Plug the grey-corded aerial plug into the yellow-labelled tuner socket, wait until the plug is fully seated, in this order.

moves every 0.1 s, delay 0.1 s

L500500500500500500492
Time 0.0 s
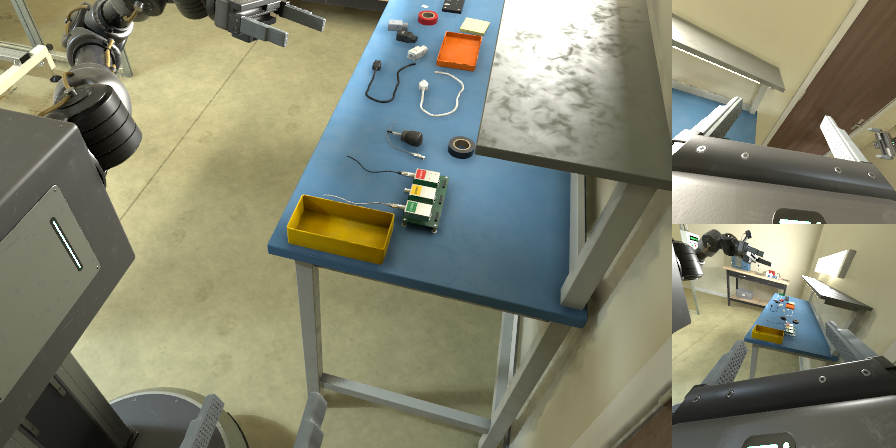C549 R482625305523507597588457482110e422657209 L488605443588509453456473414110e380636496

L503506503501500501500
L508514508502501502487
L514524513504501503500
L518532518505501503492
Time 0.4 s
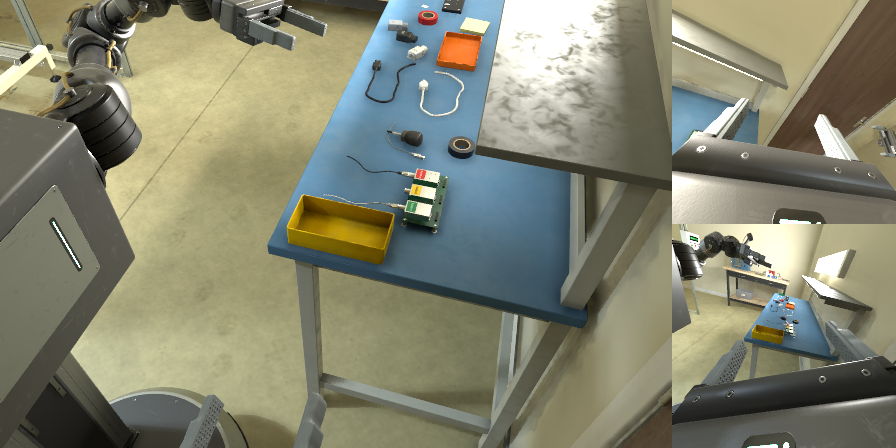C549 R482625305523507597588457482110e422657209 L491611446587513452456475414093e381637496

L521537521506502504500
L523541524507502505491
L524543524508502506500
L525543524508502506492e515498505
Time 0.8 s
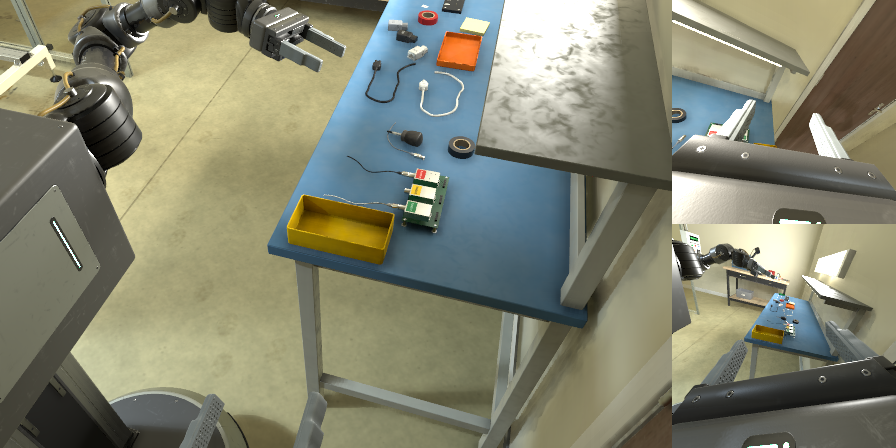C549 R482625305523507597588457482110e422657209 L500627455584523451455480413076e385637497

L525543525507502505500
L524543525507502505492
L524543525508501506500
L524543524508501506491
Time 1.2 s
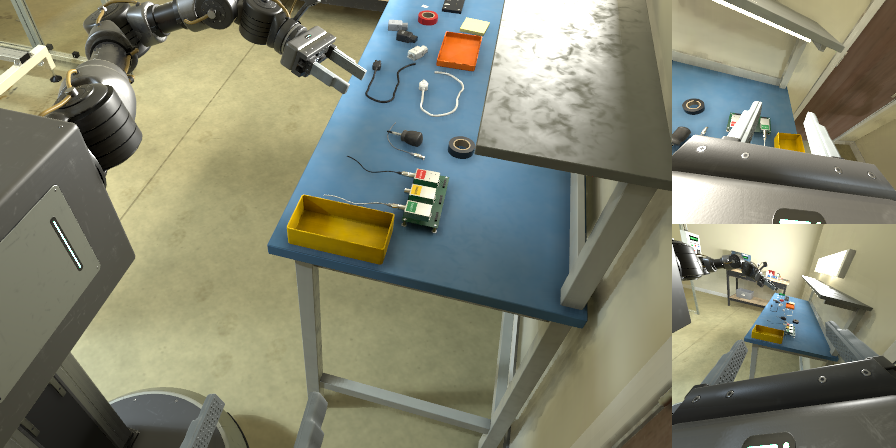C549 R482625305523507597588457482110e422657209 L510643465581533451453485413060e391636499

L524543524507501505500e525494505
L524543525507502505492e528497504
L524542525508502505500
L524542525508501505497
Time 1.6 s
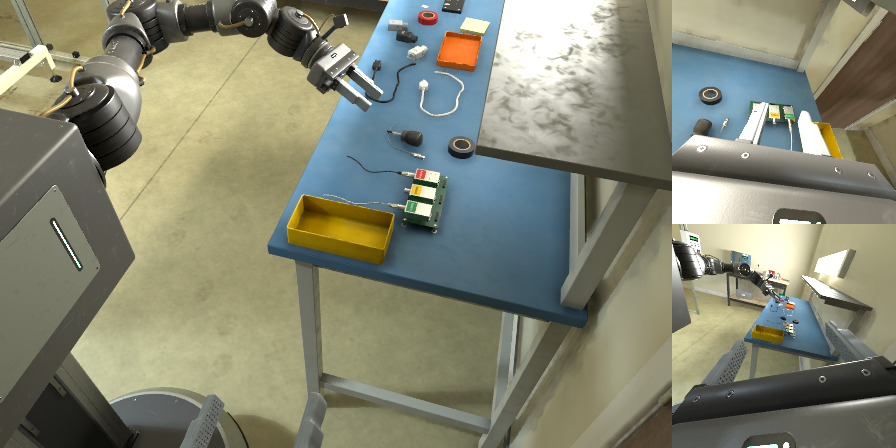C549 R482625305523507597588457482110e422657209 L521664476576545453451492413043e405633501

L524542525507501505500
L524542524507502506500
L524542525508502506500
L525543525508501505500
